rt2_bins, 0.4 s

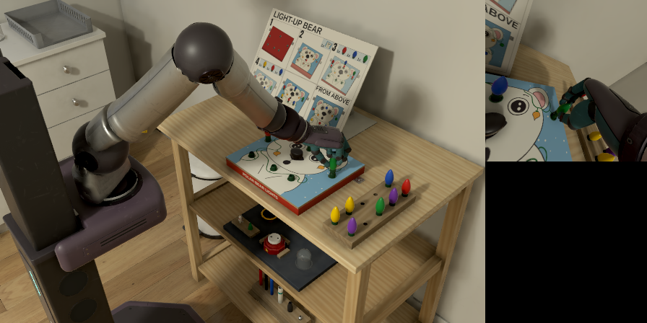R 567 -197 79, 23 -13 -96, 83 -48 27, 12, tips 15 31 124, 24 58 125, 6 59 124, -10 43 56, -22 41 51. Base. Camera -244 -885 876, 48 64 -60, 77 -63 -5

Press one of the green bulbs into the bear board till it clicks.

0 128 128 117 128 128 128 255 128 129 128 128 128 128 128 128 128 128 128 128 128 128 128 128 128 128
